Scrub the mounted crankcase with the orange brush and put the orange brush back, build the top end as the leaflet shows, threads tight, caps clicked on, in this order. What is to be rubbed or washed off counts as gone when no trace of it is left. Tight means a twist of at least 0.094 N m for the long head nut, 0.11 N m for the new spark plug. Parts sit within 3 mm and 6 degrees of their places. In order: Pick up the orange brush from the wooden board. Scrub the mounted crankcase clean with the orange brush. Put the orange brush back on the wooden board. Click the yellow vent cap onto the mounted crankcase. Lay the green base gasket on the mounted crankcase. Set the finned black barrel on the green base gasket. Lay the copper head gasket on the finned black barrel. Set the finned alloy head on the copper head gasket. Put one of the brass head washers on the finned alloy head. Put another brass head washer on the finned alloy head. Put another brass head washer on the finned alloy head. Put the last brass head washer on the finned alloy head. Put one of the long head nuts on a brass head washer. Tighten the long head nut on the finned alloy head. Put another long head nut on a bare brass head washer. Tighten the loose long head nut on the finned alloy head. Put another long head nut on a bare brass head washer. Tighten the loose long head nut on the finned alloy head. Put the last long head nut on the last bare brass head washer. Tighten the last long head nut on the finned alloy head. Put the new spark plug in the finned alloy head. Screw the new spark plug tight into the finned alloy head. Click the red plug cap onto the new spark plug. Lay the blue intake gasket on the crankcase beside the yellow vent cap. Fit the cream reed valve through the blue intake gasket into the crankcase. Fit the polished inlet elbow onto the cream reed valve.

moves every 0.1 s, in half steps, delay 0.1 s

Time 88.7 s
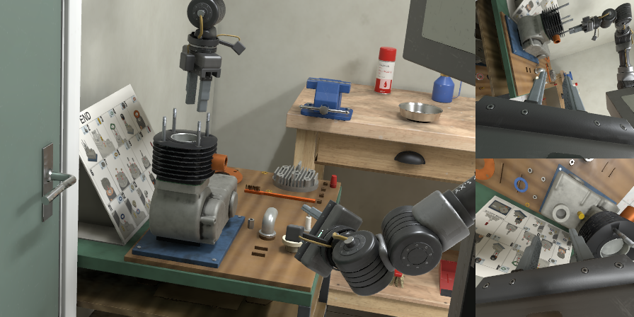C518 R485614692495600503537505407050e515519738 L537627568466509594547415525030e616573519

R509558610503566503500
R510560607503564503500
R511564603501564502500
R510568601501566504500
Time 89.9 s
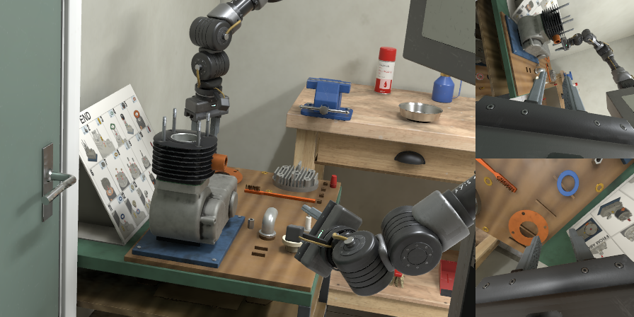C518 R491655749499599511419506441050e528545769 L537627568466509594547415525030e615573519

R508570585501556504500
R507564570501548504500
R505552543501530502500
R503540520501516502500
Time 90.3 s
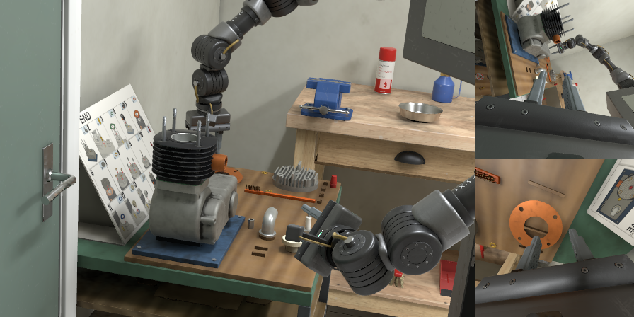C518 R492668763502599512405505470050e531554771 L537627568466509593547415525030e615573519

R500526504
R501516502
R500506500
hold
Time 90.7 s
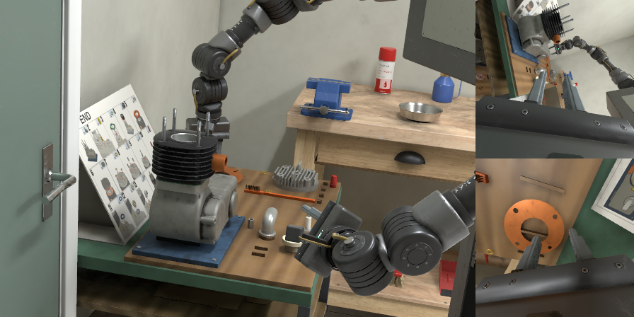C518 R492671764501599512404505473050e531557769 L537627568466509594547415525030e615573519

R500500500
hold
hold
R499516498499500498493
R499530498
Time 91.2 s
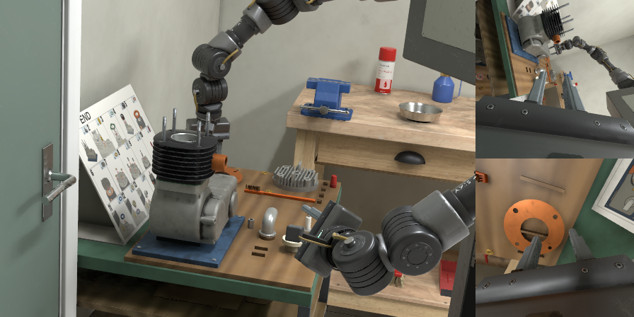C518 R492672764501599512404505473050e531558769 L537627568466509594547415525030e615573519

R499542498501500497500
R498540501501502497500
R499532498
R500520500
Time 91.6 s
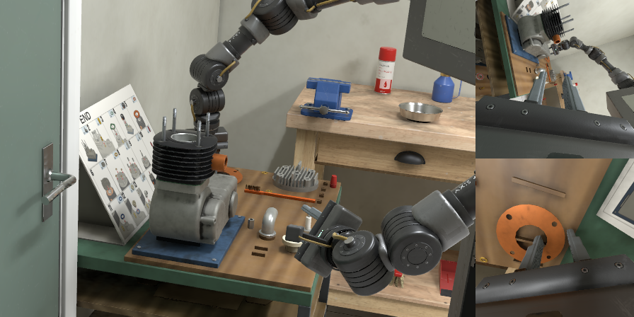C518 R492680764504599512404507473043e530564763 L537627568466509594547415525030e616573519

hold
hold
hold
R500500500500500500460
R500500500500500500460
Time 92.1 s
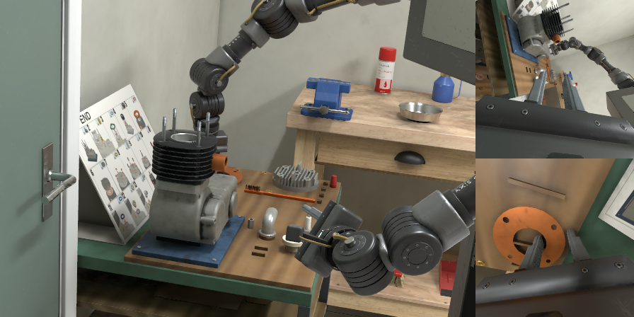C518 R492681764503599512404506473043e530565762 L537627568466509594547415525030e615573519

R500500500500500500460
R503500501500500500461
hold
hold
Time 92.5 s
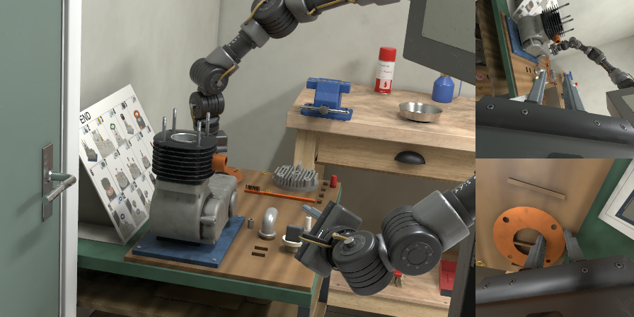C518 R492681764503599512404506473033e530565762 L537627568466509594547415525030e615573519

hold
R500500500
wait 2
R500486500
R499470498500496500500e496470517
R499444485499486498500e491448522
R501426468499470498500
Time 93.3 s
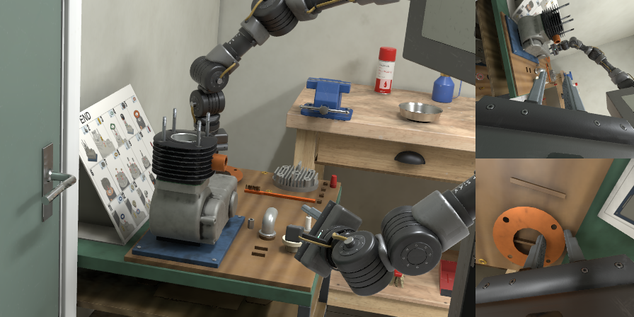C518 R492677764503599512404506472033e530560765 L537627568466509594547415525030e616573519

R501412446499450496500
R501406427499434496500
R499406417498426494500
R500406415500424494500
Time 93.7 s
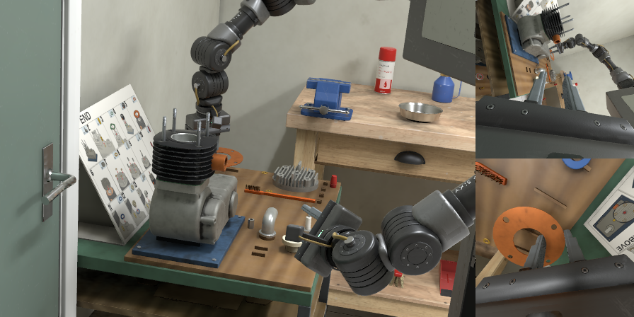C518 R492661753500599512420507440033e528547769 L537627568466509594547415525030e616573519

R501408416500424494500
R500406415500422494500e478436476
R499406417498424494500e480438475
R498406415498422494500e479436472
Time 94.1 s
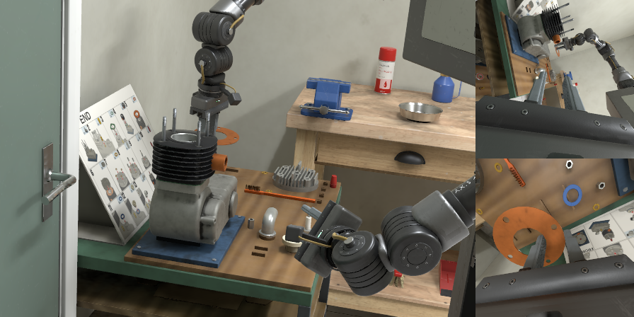C518 R492643737498599511460509409033e524535765 L537627568466509594547415525030e616573519

R501406416498424494500e482438470
R500408415500422496500e482438462
R501410412500424496500e481444456
R502418409500424494500e482444445
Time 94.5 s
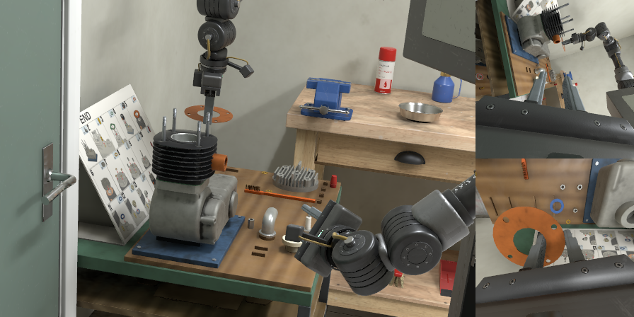C518 R492625720495600508511509401033e521523758 L537627568466509594547416525030e615573519

R500422404498424494500
R501434399498424494500
R500442391499422496500
R501450389499424496500
